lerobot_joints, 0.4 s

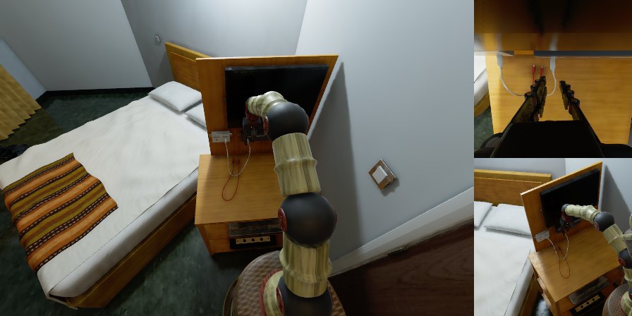R joints 10 34 23 64 0 48 -1, 789 -135 997, 18 -3 -98, -17 -99 0, 30. Torso joints 252. Base. Camera 57 167 1741, 63 -19 -75, -29 -96 0
{"j1.pos": 10.2, "j2.pos": 34.5, "j3.pos": 22.6, "j4.pos": 64.2, "j5.pos": 0.2, "j6.pos": 47.8, "j7.pos": -0.5, "grip.pos": 23, "t1.pos": 252.1, "forward.pos": 0.0, "left.pos": 0.0, "turn_left.pos": 0.0}

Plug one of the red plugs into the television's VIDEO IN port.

{"j1.pos": 8.7, "j2.pos": 23.0, "j3.pos": 28.5, "j4.pos": 77.8, "j5.pos": 0.1, "j6.pos": 41.6, "j7.pos": 14.8, "grip.pos": 23, "t1.pos": 252.1, "forward.pos": 0.0, "left.pos": 0.0, "turn_left.pos": 0.0}
